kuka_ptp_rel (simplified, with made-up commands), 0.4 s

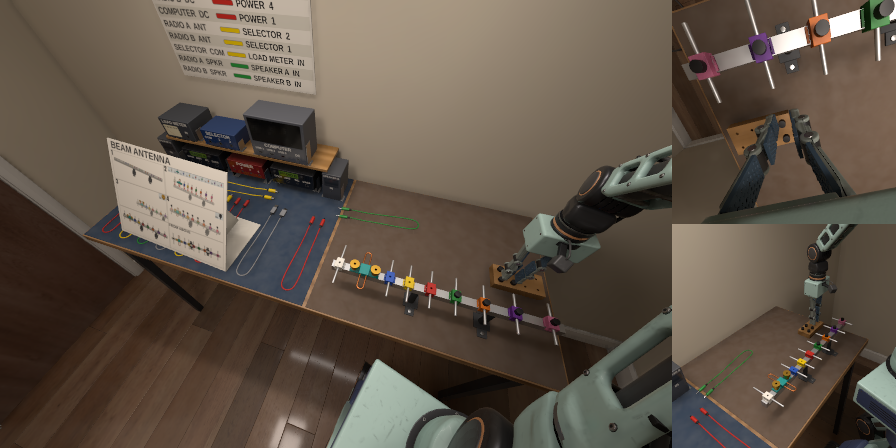R joints 10 25 6 114 -3 42 -17, 466 -37 116, -1 0 -100, -26 97 0, 20. Torso joints 345. Head 33 52. Camera -17 176 675, 52 34 -78, 55 -84 0

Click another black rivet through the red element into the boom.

PTP_REL {A1 3.37, A2 7.83, A3 0.71, A4 -7.77, A5 -1.56, A6 0.05, A7 -1.98}
